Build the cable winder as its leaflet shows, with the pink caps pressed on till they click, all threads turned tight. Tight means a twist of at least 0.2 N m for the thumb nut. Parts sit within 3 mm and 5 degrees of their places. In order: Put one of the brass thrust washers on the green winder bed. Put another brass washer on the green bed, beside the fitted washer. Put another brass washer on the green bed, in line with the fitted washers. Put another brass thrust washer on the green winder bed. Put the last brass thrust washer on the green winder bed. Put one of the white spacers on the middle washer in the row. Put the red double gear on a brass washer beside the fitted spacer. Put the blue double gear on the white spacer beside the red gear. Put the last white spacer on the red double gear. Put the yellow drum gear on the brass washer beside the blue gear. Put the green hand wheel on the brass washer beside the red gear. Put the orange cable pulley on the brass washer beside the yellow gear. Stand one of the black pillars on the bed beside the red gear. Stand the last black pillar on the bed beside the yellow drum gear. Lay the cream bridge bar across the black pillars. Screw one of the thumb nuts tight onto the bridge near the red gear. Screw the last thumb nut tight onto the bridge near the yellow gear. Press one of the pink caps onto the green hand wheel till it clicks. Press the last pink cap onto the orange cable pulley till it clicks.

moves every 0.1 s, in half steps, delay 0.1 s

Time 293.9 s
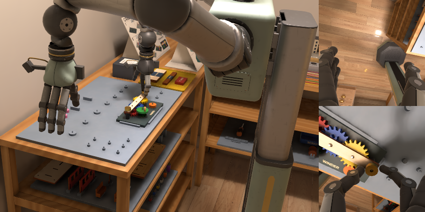C526 R496684668500600500472500596027t500477645i523603629m500522647r477602629e553577701 L448621483500600499522501598126t500576645i523426647m500426647r477426647e505542437

R503498499500506500500t500501499m500494499
R503498499500514500500t500504498i500499501m500495498r500500501
R502498501500528500500t500505498i500495504m500493497r500496504
R503498499500564500500t500506498i500494505r500494505e496496500
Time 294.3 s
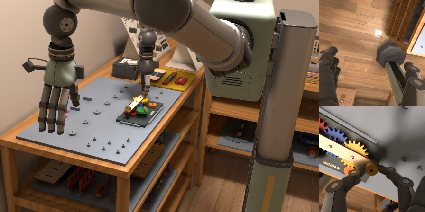C526 R496684668500600500480500598022t500479645i523602629m500518647r477603629e553578701 L448621483500600499522501598126t500576645i523426647m500426647r477426647e505542437

R501498498500598500500i500494505r500494505
R501498498500612500500i500494505r500496503
R501500498500614500500i500494505r500495504
R501498498500614500500
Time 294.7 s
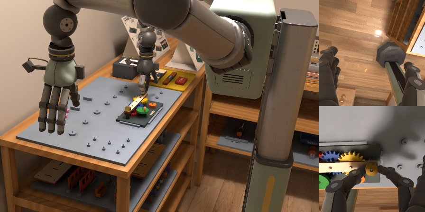C526 R496684668501600500540500592020t500480645i523596634m500517646r477597634e553578701 L448621483500600499522501598126t500576645i523426647m500426647r477426647e504541437

R501498498500616500500e499502497
R501498498500616500500i500501499r500499501
R501498498500616500500
R501498498500616500500
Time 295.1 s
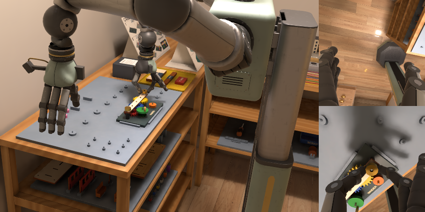C526 R496684668500600500595500530020t500480645i523592638m500518646r477593637e553579701 L448621483500600499522501598126t500576645i523426647m500426647r477426647e505542437

R502498501500614500500i500499500r500501499e498500499
R502498501500618500500
R501498498500616500500i500497502
R501498498500616500500i500497502
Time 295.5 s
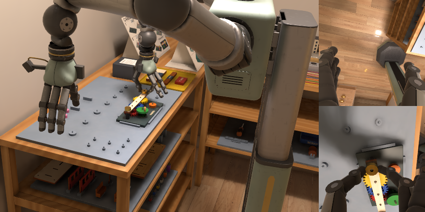C526 R496684668500600500578500437020t500480645i523592637m500518647r477592638e554581701 L448621483500600499522501598126t500576645i523426647m500426647r477426647e505541437

R500498500500616500500e496502500 Le498498503
R500498500500618500500
R500498500500614500500
R502498501498614499500
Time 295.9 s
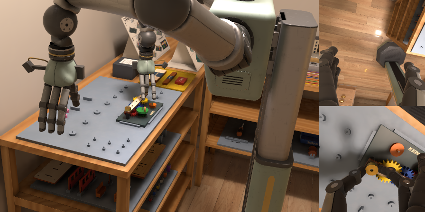C526 R496684668500600501503501400020t500480645i523590639m500518647r477591639e554582701 L448621483500600499522501598126t500576645i523426647m500426647r477426647e505541437

R502498501498616499500e499500502
R500498500500618500500
R500498500500618500500
R503498499500616500500
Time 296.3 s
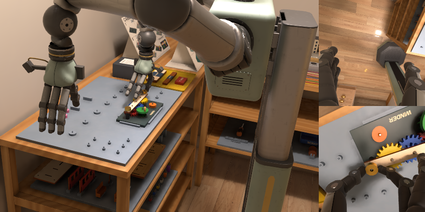C526 R496684668500600500426500433020t500480645i523589639m500518646r477591639e554583701 L448621483500600499522501598126t500576645i523426647m500426647r477426647e505542437

R503498499500616500500e497502501
R503498499500614500500
R503498499500616500500
R503498499500618500500
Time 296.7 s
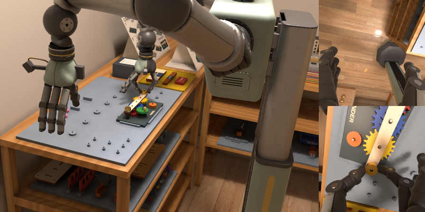C526 R496684668500600500401500512020t500480645i523589639m500518646r477591639e555584701 L448621483500600499522501598126t500576645i523426647m500426647r477426647e505542437

R502498501500610500500e500502500
R502498501500568500500
hold
R500498500500504500500
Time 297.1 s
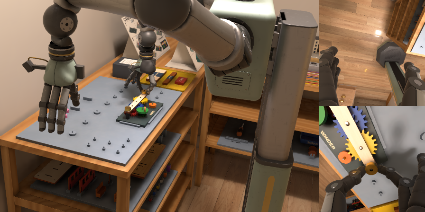C526 R496684668500600500426500567020t500480645i523589639m500517646r477591639e555584701 L448621483500600499522501598126t500576645i523426647m500426647r477426647e505541437

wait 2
Rt500504499m500496499r500503498
R501498498502496501500t500501500m500499500r500501499
R501498498502488501500t500499500m500501500r500501500
R500498500500474500500r500499501
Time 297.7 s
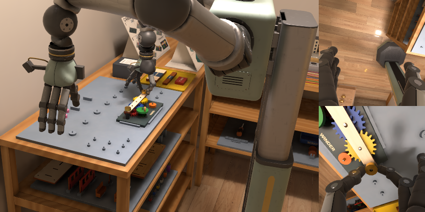C526 R496684668500600500426500567021t500479645i523589639m500518647r477592638e555584701 L448621483500600499522501598126t500576645i523426647m500426647r477426647e505541437

R500498500500440500500t500499500m500501500
R503500499500406500500t500499500m500501500e496494500
R503500499500388500500t500497500m500504500
R501498498500384500500t500497500m500504500
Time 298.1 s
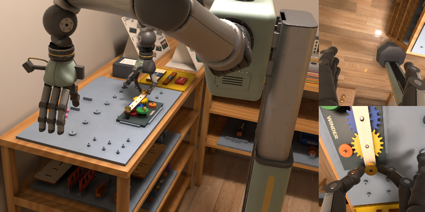C526 R496684668500600500402500521025t500477645i523589639m500519647r477591639e555584701 L448621483500600499522501598126t500576645i523426647m500426647r477426647e505542437

R501498498500384500500i500502498m500504500r500502498
R503500499500384500500t500499499i500508495r500507495e491492499
R503500499500384500500i500510493r500508494
R502498497500384500500i500509493r500509493
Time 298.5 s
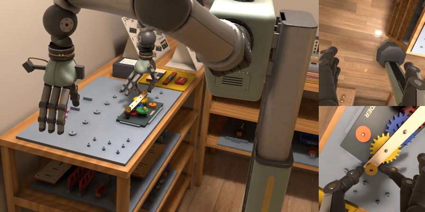C526 R496684668500600500421500438031t500475645i523594636m500523647r477594636e554582701 L448621483500600499522501598126t500576645i523426647m500426647r477426647e505542437

R504498498500386500500i500505495r500506495
R503498499500384500500e495492501
R503500499500384500500i500504497r500502498
R501498498500384500500
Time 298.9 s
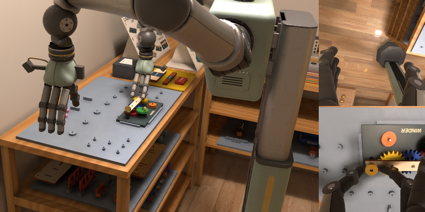C526 R496684668500600500485500401031t500475645i523597634m500523647r477601631e554582701 L448621483500600499522501598126t500576645i523426647m500426647r477426647e505542437

R503500499500384500500r500501499
R503498499501386503500i500504496r500503497e498492499
R503498499501384503500
R503498499500384500500i500504497r500503497
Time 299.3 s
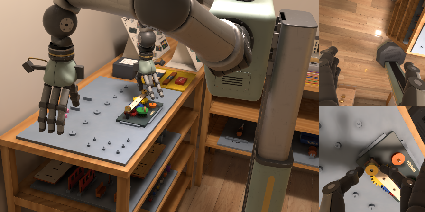C526 R496684668500600500573500432031t500475645i523600632m500524647r477600631e554580701 L448621483500600499522501598126t500576645i523426647m500426647r477426647e505541437

R504500500500382500500r500503497
R503498499500384500500e496490500
R503498499502384501500
R503498499502386501500
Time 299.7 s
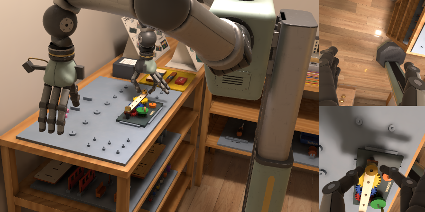C526 R496684668500600500599500512031t500475645i523603629m500524647r477600631e553579701 L448621483500600499522501598126t500576645i523426647m500426647r477426647e505541437

R502498501500384500500e497490501
R502498501500384500500
R502498501500384500500
R503500499500382500500
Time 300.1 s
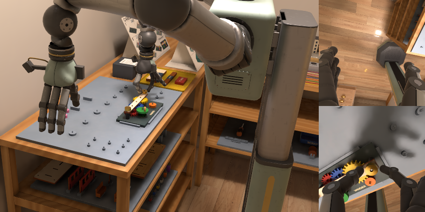C526 R496684668500600500555500584031t500475645i523603629m500524647r477600631e553578701 L448621483500600499522501598126t500576645i523426647m500426647r477426647e505541437

R500500500499384502500e495494497
R500498500499390502500
R502496501500434500500
R503498499502476501500
